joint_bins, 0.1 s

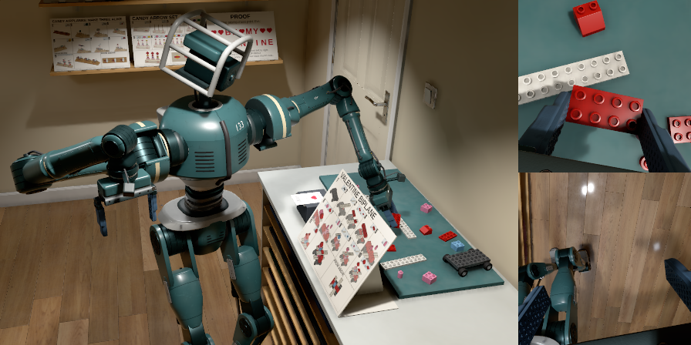R joints 133 80 -100 113 -69 116 -141, 331 -381 416, 0 0 -100, -2 -100 0, 110. L joints 41 103 -89 108 35 -30 88, 298 597 76, 39 33 -86, 64 -77 0, 63. Torso joints 465. Base. Camera 1426 -770 1136, -73 51 -46, 56 83 1

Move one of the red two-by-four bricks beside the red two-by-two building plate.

128 128 128 127 128 128 128 255 128 128 128 128 128 128 128 123 128 145 121 126
